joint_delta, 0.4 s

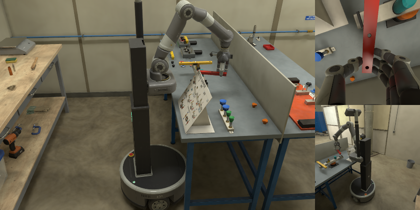R joints 11 19 21 111 -22 60 -68, 543 72 210, 0 4 -100, 43 90 4, 24, tips 0 -24 175, 30 23 178, 0 23 177, -30 22 177. Torso joints 808. Base. Camera -217 -1758 1078, 12 85 -51, 99 -15 -1

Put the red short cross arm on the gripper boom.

R500493549555505475364485t500526489i500484494m500485495r500484494 B500500500
